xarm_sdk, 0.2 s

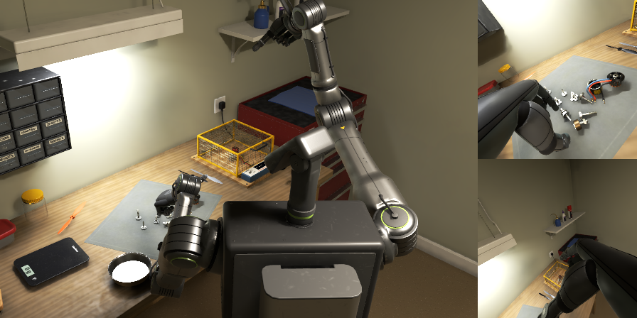R 698 39 1631, 33 64 -69, 91 -41 5, 83, tips 18 -13 147, 18 124 148, 7 52 88, -12 48 79, -25 46 71. L 676 348 940, 12 -9 -99, -60 -80 0, 34, tips 18 -20 148, 18 -92 149, 7 -52 88, -12 -48 79, -25 -46 71. Camera -845 220 2075, 86 -7 -50, -5 -100 4
right.set_servo_cartesian([697.9, 38.8, 1630.7, 175.6, -45.9, 69.0])
right.set_gripper_position(618)
right.move_thumb(17.9, -12.9, 146.9)
right.move_index(18.0, 123.9, 147.8)
right.move_middle(7.1, 52.1, 88.5)
right.move_ring(-11.8, 47.6, 79.0)
right.move_little(-25.5, 46.5, 71.3)
left.set_servo_cartesian([675.7, 348.0, 939.8, -180.0, -8.9, -36.9])
left.set_gripper_position(256)
left.move_thumb(18.2, -19.6, 148.1)
left.move_index(17.8, -92.0, 149.4)
left.move_middle(7.3, -51.7, 88.5)
left.move_ring(-11.6, -48.0, 79.0)
left.move_little(-25.0, -46.4, 71.2)

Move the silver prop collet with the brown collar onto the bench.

right.set_servo_cartesian([698.9, 38.6, 1630.2, 175.6, -46.0, 69.0])
right.set_gripper_position(616)
right.move_thumb(17.7, -12.6, 147.0)
right.move_index(18.5, 124.1, 148.4)
right.move_middle(7.3, 51.8, 89.1)
right.move_ring(-11.9, 47.6, 79.4)
right.move_little(-25.2, 46.5, 71.4)
left.set_servo_cartesian([692.6, 343.7, 923.6, -179.7, 3.5, -36.6])
left.set_gripper_position(254)
left.move_thumb(18.1, -19.9, 148.1)
left.move_index(18.1, -92.2, 149.2)
left.move_middle(7.0, -51.8, 88.7)
left.move_ring(-12.4, -48.1, 79.0)
left.move_little(-24.7, -46.4, 71.3)
